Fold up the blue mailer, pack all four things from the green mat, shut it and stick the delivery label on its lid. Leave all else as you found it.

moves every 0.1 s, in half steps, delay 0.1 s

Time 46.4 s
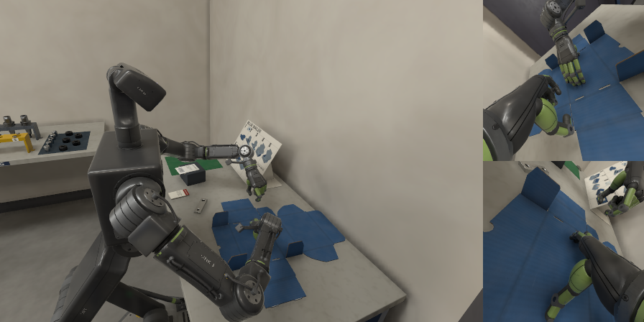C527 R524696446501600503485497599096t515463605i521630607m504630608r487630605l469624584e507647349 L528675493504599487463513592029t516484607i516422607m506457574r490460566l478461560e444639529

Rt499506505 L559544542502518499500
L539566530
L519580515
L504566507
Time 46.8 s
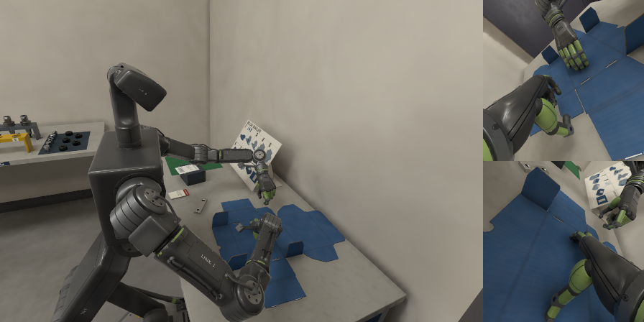C527 R524696446501600503485497599096t515463605i521630607m504630608r487630605l469624584e507647349 L535689498504599487468513594029t516484607i516422607m506457574r490460566l478461560e456639521

L499542503
L498528501
L500524500
L504514494
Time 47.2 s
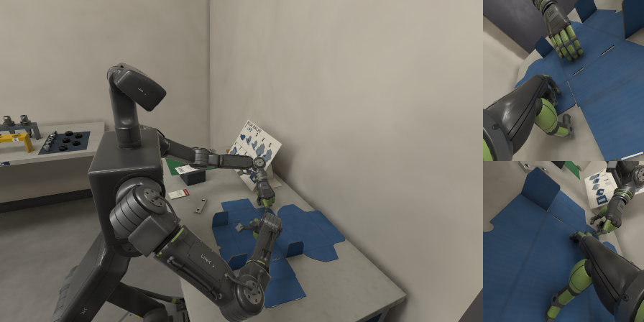C527 R524696446501600503485497599096t515463605i521630607m504630608r487630605l469624584e507647349 L535695499504599488468513594029t516484607i516422607m506457574r490460566l478461560e456641519

L505508487
L505508482
L505508482
L505508482
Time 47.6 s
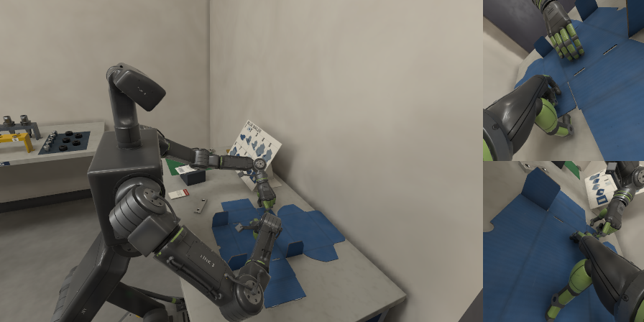C527 R524696446501600503485497599096t515463605i521630607m504630608r487630605l469624584e507647349 L537695496505599489468512594029t516484607i516422607m506457574r490460566l478461560e457642518

L505508482
hold
Lt500499500
hold
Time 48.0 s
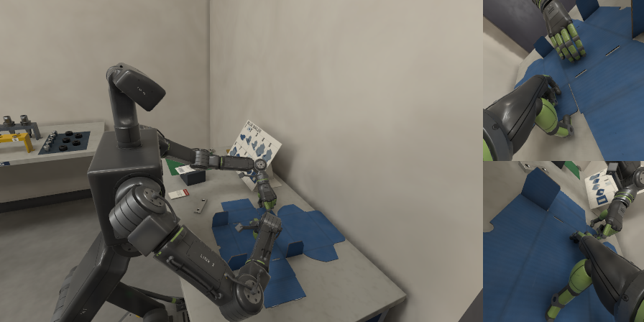C527 R524696446501600503485497599096t515463606i521630607m504630608r487630605l469624584e507647349 L537695495505599489467512594030t516485607i516422607m506457574r490460566l478461560e457642518

Rm499480510 Lt500498499
hold
L503510487t500497499
L503508483
hold
L501508484496502502500
Rm500481509 Lt500496499
hold
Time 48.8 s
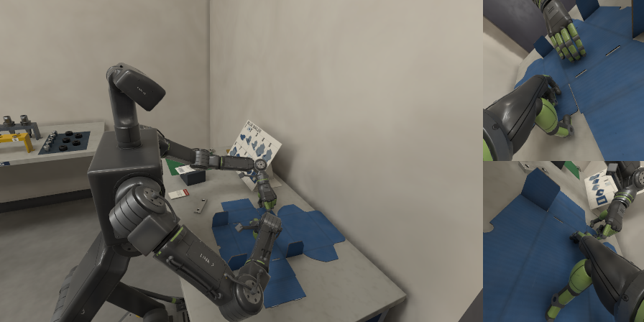C527 R524696446501600504485497599096t515463606i521630607m504630609r487630605l469624584e507647348 L537695495504599489467512594030t516485607i516422607m506457574r490460566l478461560e457642517

Lt500496499
Rm499482509 L501498488492502497500
L500486491485502496500
L501476493479500495500t500495498
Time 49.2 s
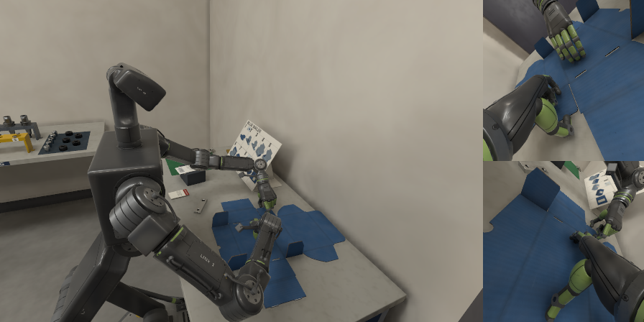C527 R524696446501600504485497599096t515463606i521630607m504630609r487630605l469624584e507647348 L537693495506598483468518593030t516485608i516422607m506457574r490460566l478461560e457642518

Rm499482508 L502472490476500492500
L501472488473500491500
Rt499506505 L502472486473500491500
Rm499484508 L504472485473500491500
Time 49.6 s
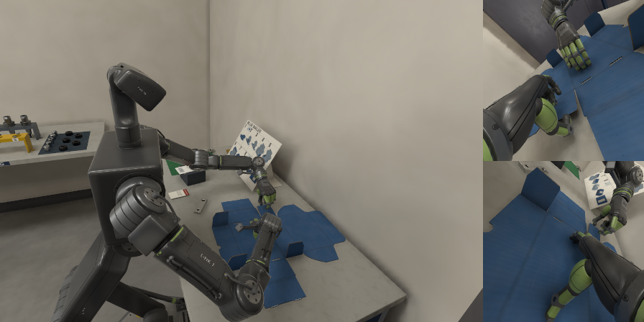C527 R524696446501600504485497599096t515463606i521630607m504628609r487630605l469624584e507647348 L537688495512594468469534589029t515483607i516422607m506457574r490460566l478461560e455643518

L504474485471502492500
Rm499485508 L505476482471502492500
L505478479473500491500
Rm499486508 L505480479473500491500
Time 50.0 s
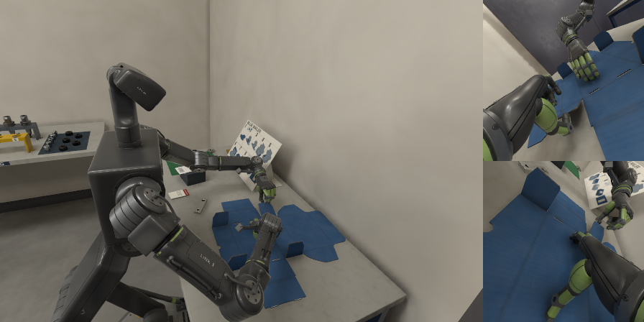C527 R524696446501600504485497599096t515463606i521630607m504629609r487630605l469624584e507647348 L538680493518584449473554579026t516481606i516422607m506457574r490460566l478461560e456644517

L506484477474502493500t501500500
Rt500506504 L512494461490502498500t501502500
Rm499486507 L517504445509500505500t501503501e499506494
L519518439523496511500t500504502
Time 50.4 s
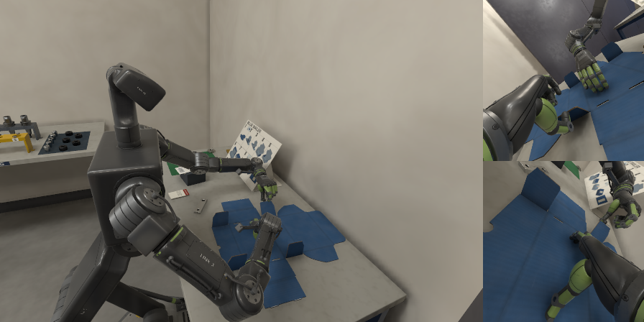C527 R524696446501600503485497599096t515464606i521630607m503629609r487630605l469624584e507647349 L539676487520581445474558577022t516477604i516422607m506457574r490460566l478461560e456645516

Rm500487507 L521528443527490514500t500508503
L520534454522482514500t500513503
L522510467515474508500t500508501
L515504477514470506500
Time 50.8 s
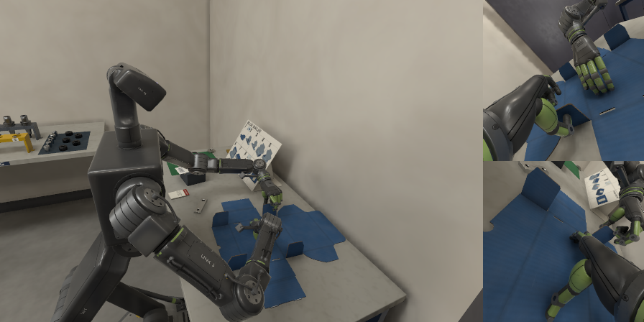C527 R524696446501600503485497599096t515464606i521630607m505630608r487630605l469624584e507647349 L544681478517591463459541582031t516486607i516422607m506457574r490460566l478461560e454646516

Rt500504503 L514504478517470507500
Rm499487507 L514508479515470508500
L515512481513470509500t500499499
Rt500503503 L513514482514470511500
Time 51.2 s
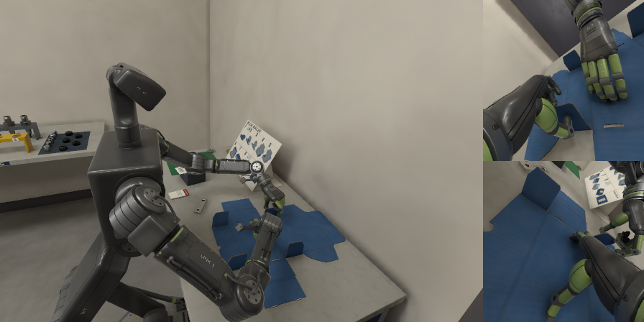C527 R524696446501600503485497599096t515464606i521630607m504630608r487630605l469624584e507647349 L546683475518596477440529574034t516488608i516422607m506456575r490460566l478461560e452647517

L514520484513468513500t501497499m500500499
Rt500503502 L515524486512468514500t502496498
Rm500488507 L513528491511468513500t502496498m500502499
L513522494506468508500t500497499m500501500
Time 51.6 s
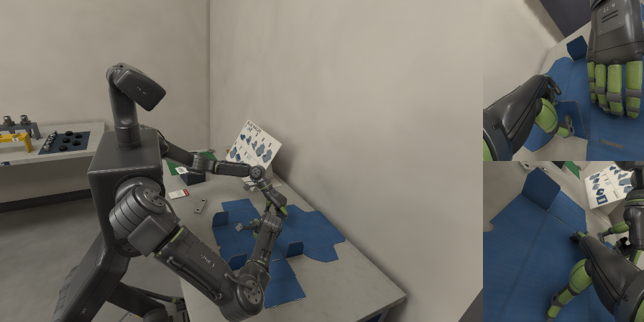C527 R524696446501600503485497599096t515464606i521630607m504630608r487630605l469624584e507647349 L549687472512599490422515560030t517484607i516422607m506456574r490460566l478461560e454647516

Rt499503503 L508522494504466504500
L505524497503464501500
Rt499502502 L505522502500466500500e493516490
Rm499489508 L505514502500480500500t500501500
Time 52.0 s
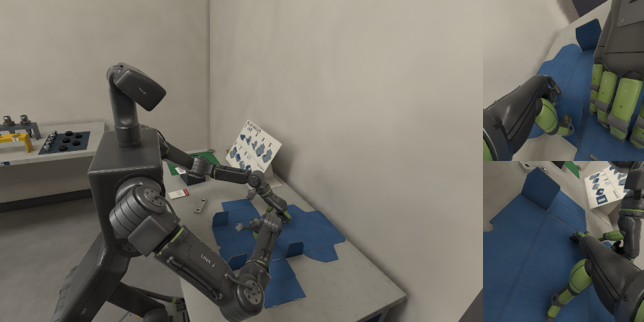C527 R524696446501600503485497599096t515464606i521630607m504630608r487630605l469624584e507647349 L550692472511599495409512539028t516483606i516422607m506457574r490460566l478461560e453650513

hold
L500502500
L498502501500500500500
Rm499489507 Lt500501500
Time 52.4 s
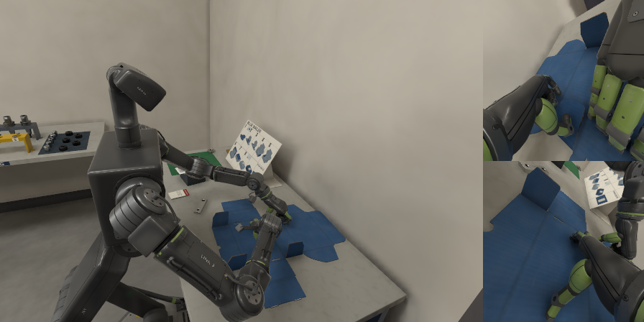C527 R524696446501600503485497599096t515464606i521630607m504630609r487630605l469624584e507647349 L551693472512599495408513536028t516483607i516422607m506457574r490460566l478461560e453650513

Rt500502502
hold
Lt500502500
Rt500501501 L500496504
Rm499490506 L493468521500502500500
L485438541500506500500
L476426550500518500500
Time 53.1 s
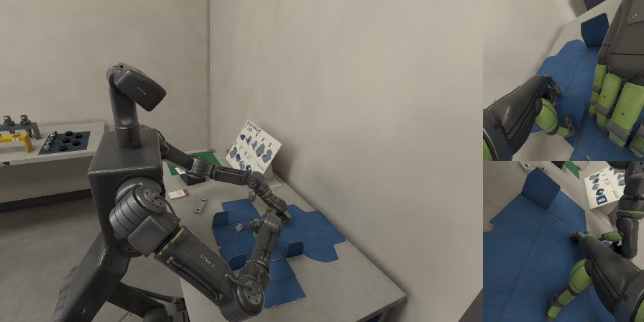C527 R524696446501600503485497599096t515463606i521630607m504630608r487630605l469624584e507647349 L550688475512599496408512537030t516484607i516422607m506457574r490460566l478461560e452647517

L469430546498530501500t500499500
L458438541498536501500
L448444539498536501500
Rm498491507 L441454538498536501500
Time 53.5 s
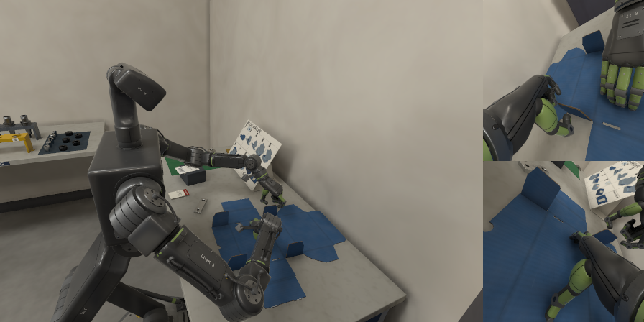C527 R524696446501600503485497599096t515463606i521630607m504630608r487630605l469624584e507647349 L540673485510599493420513558029t516484607i516422607m506457574r490460566l478461560e446640527

L435466541498538501500
L433484544499538503500
Rm498491506 L430498548499536503500
L431510550499536503500
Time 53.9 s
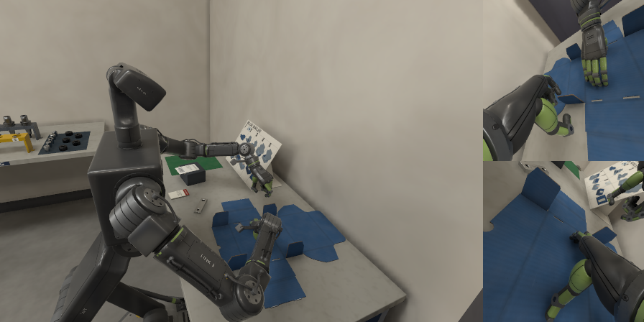C527 R524696446501600503485497599096t515463606i521630607m504630608r487630605l469624584e507647349 L525668495508599490439513578029t516484607i516422607m506457574r490460566l478461560e437636534

Rm499492506 L434516551500536500500
L436520552498536501500
L436522552499536503500
L439536548501528502500
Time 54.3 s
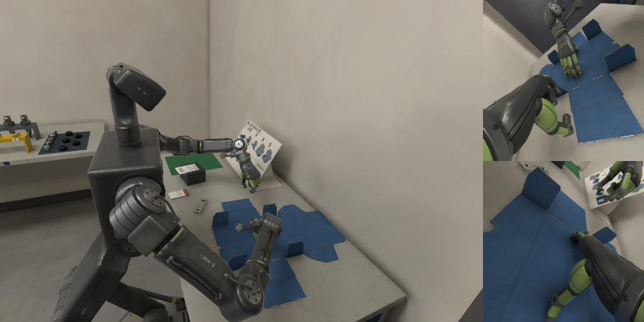C527 R524696446501600503485497599096t515463606i521630607m504630608r487630605l469624584e507647349 L513672504506599488458513590029t516484607i516422607m506457574r490460566l478461560e429634538

L446554540501516502500
L465574524499508503500
Rm499493506 L486584512
L498568501
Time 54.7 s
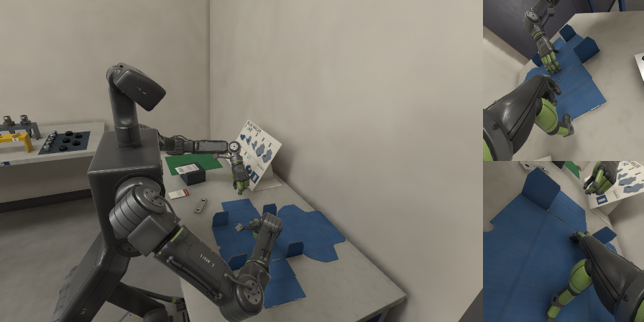C527 R524696446501600503485497599096t515463606i521630607m504630608r487630605l469624584e507647349 L503684512504599488469513594029t516484607i516422607m506457574r490460566l478461560e424638537

L502542499
L502528499
L501524497
L503514492
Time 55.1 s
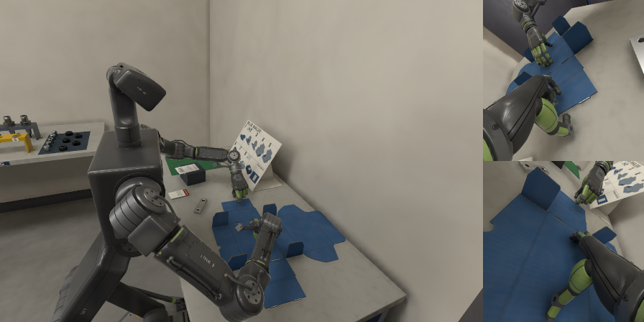C527 R524696446501600503485497599096t515463606i521630607m504630608r487630605l469624584e507647349 L503694512504599488469513594029t516484607i516422607m506457574r490460566l478461560e424640535

L505504488
L508502485t500501500e504498500
L507502483
Rm499493506 L505502484
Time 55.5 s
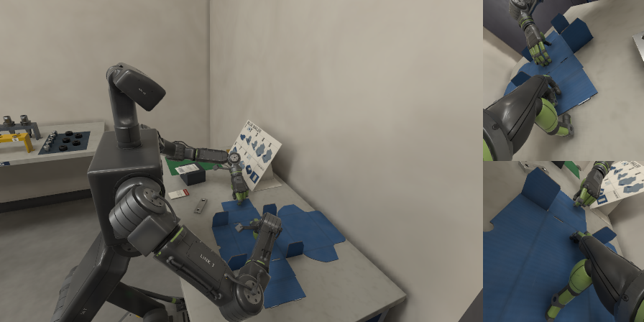C527 R524696446501600503485497599096t515463606i521630607m504630608r487630605l469624584e507647349 L504695509504599488468512594029t516484607i516422607m506457574r490460566l478461560e425640535

L505502484
Rm499494506
L504502494
hold
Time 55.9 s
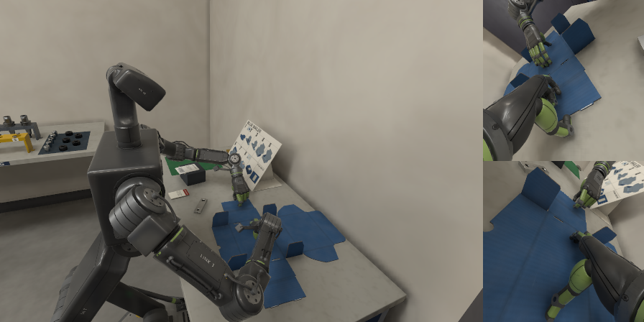C527 R524696446501600503485497599096t515463606i521630607m504630608r487630605l469624584e507647348 L505695508504599488468512594030t516485607i516422607m506457574r490460566l478461560e425641535

hold
Rm499494505 L497502508t500498499
L495502521
L496502520
L499504507
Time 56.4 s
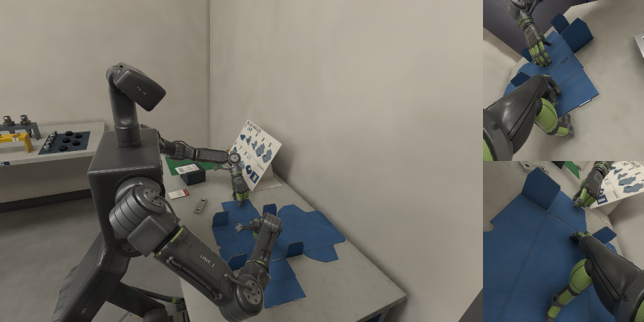C527 R524696445501600503485497599096t515464606i521630607m504630608r487630605l469624584e507647349 L504695510504599488468513594028t516483606i516422607m506457574r490460566l478461560e425640535

L502504495
L505504487
L508504480
Rt501501501 L508504480t501501500
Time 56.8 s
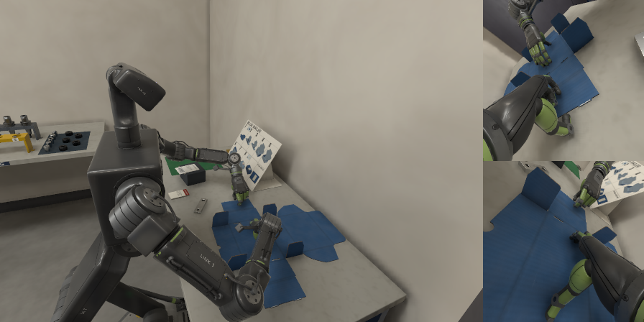C527 R524696445501600503485497599096t515464606i521630607m504630608r487630605l469624584e507647349 L504695509504599488468512594028t516483606i516422607m506457574r490460566l478461560e425641535

Rm499495505
Lt500501500
hold
hold
L504506489
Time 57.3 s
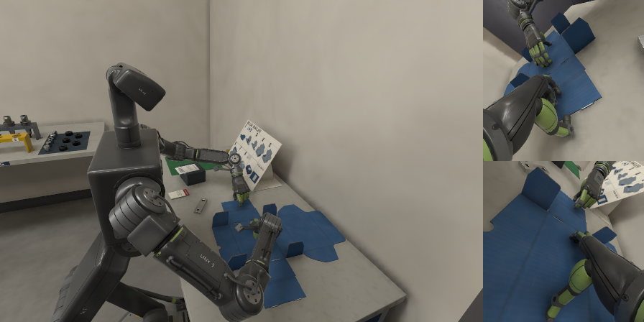C527 R524696445501600503485497599096t515464606i521630607m504630608r487630605l469624584e507647349 L505695508504599489468512594030t516485607i516422607m506457574r490460566l478461560e426641535

Lt500499500
L504506489
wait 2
L502496490492500497500t499497499
L503486492487500495500
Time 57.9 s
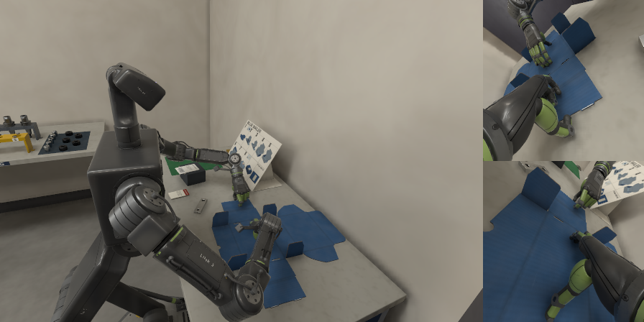C527 R524696446501600503485497599096t515464606i521630607m504630608r487630605l469624584e507647348 L505695508504599489468512594031t516486608i516422607m506457574r490460566l478461560e425641535

L504476494479500495500
Rm498496505 L504470494476500492500
L503470492473502491500t499496498
L504470489473502491500t499495498
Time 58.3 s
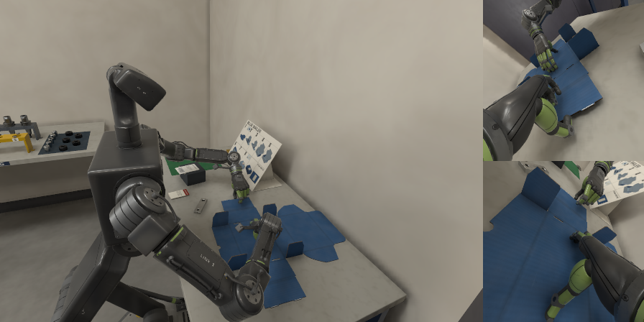C527 R524696446501600503485497599096t515463606i521630607m504630608r487630605l469624584e507647348 L505690508509596474469527591031t516486608i516422607m506457574r490460566l478461560e424642535

L506470486473500491500
L505472484473500491500
L505472484471502492500t499497498
Rm498496504 L507474483471502492500
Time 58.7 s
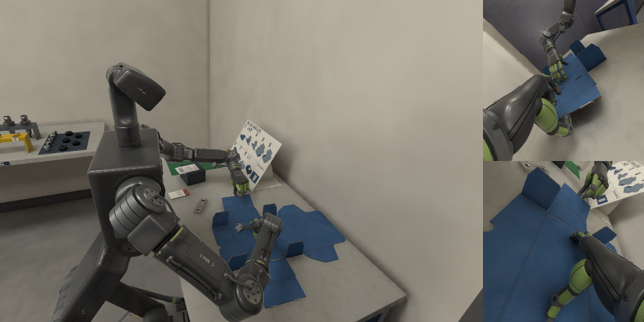C527 R524696445501600503485497599096t515464606i521630607m504630608r487630605l469624584e507647348 L505682506515588455472548583028t516483606i516422607m506457574r490460566l478461560e423644533

L508476480471500492500
L509478478476500492500
L514484460t500501500e504508494
L521486443503500501500t500502500
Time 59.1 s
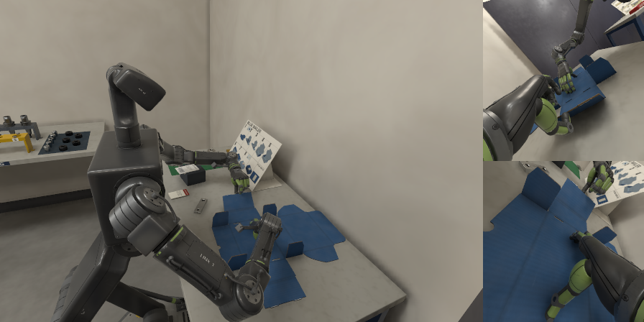C527 R524696445501600503485497599096t515464606i521630607m504630608r487630605l469624584e507647348 L507677502520579442475561575025t515480605i516422607m506457574r490460566l478461560e424646531

L523470439511500504500t500503501
L522452445513500505500
Rm499496505 L522448445516500505500t500502500
L523456439519500506500t500501500
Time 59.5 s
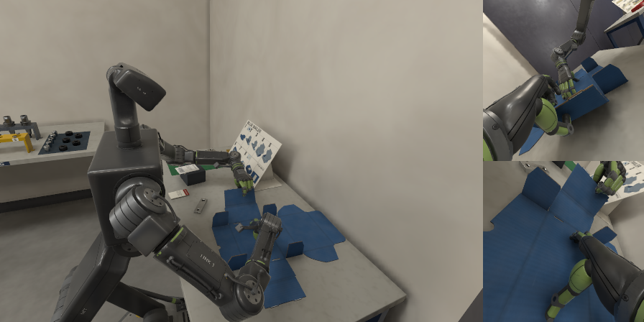C527 R524696445501600503485497599096t515464606i521630607m504630608r487630605l469624584e507647349 L511671490517584449473554580029t516483607i516422607m506457574r490460566l478461560e426644533

L524464432519500506500t500501500
L527474429519500506500
L528486426519500506500e549488491
L529496423517500507500r500501500e554490487
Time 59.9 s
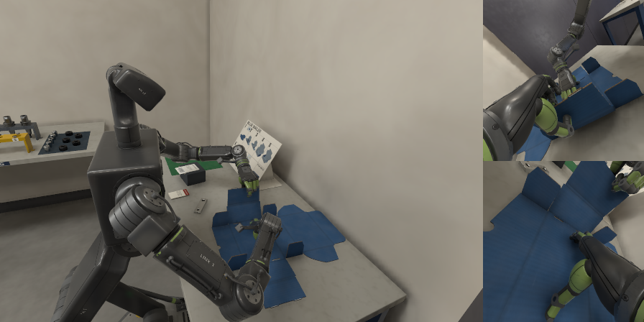C527 R524696445501600503485497599096t515464606i521630607m504631608r487630605l469624584e507647349 L515663477513592462471540587031t516486607i516422607m506457574r490459566l478461560e435640532

L527506424512500505500t500498499
L526512431506500504500
L517510458
Lt500497499
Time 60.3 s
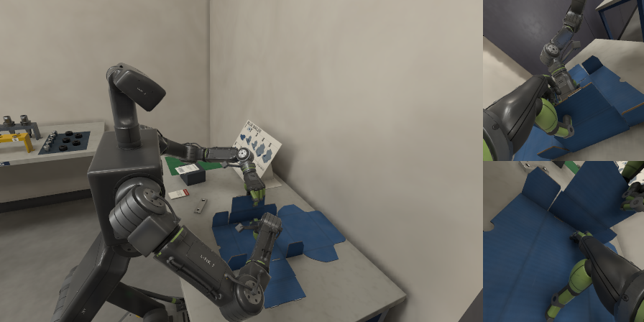C527 R524696445501600503485497599096t515464606i521630607m504631608r487630605l469624584e507647349 L520665462509595471470530591031t516486608i516422607m506457574r490459567l478461560e445641528

Rm499496506 L502498499499498498500
Lt499496498r500502499
hold
Rt500500501
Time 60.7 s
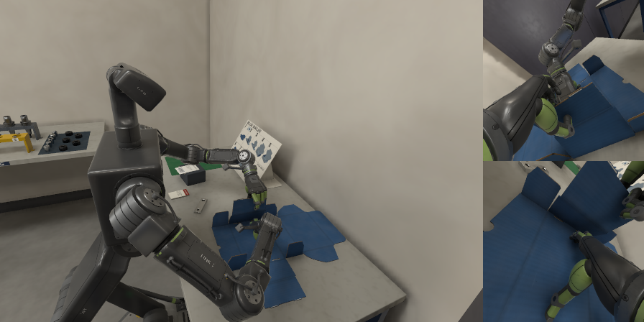C527 R524696445501600503485497599096t515464606i521630607m504631609r487630605l469624584e507647348 L520665461510595471470530591031t517486608i516422607m506457574r490460567l478461560e444641528

Rm498495505 Lt499495497
L499494503
Rm498496504 L493466521t498495497
L485432541r500501498
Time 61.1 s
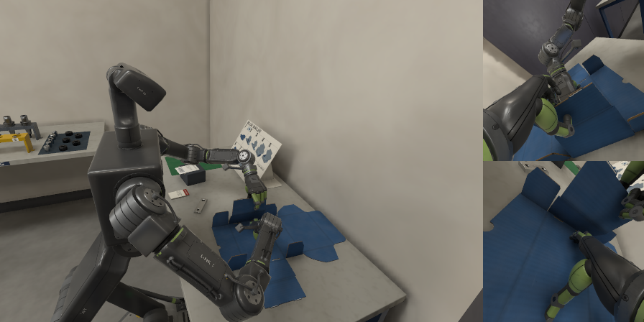C527 R524696445501600503485497599096t516463607i521630607m504630609r487630605l469624584e507647348 L520664462510595471470530590029t516484607i516422607m506457574r490460567l478461560e444640529

Rt499501500 L466424544
L446436531498498501500t500500499r500499500
L428464502t501502500
L415490477t501503501r500499501
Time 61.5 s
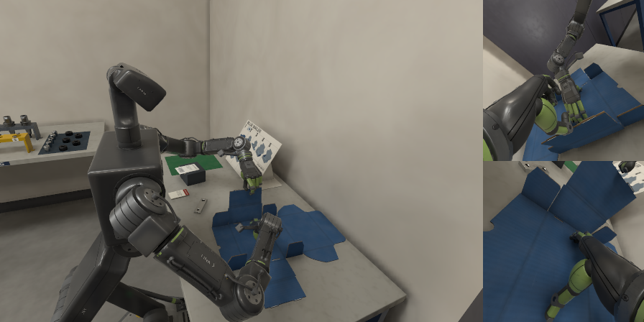C527 R524696445501600503485497599096t515464606i521630607m504631608r487630605l469624584e507647348 L511649469511595471469531590025t515480605i516422607m506457574r490460565l478461560e435634536

L410506462t501504501
Rm498495504 L413514459500498500500e436490519
L418526456e440492514
L426542454e449502505
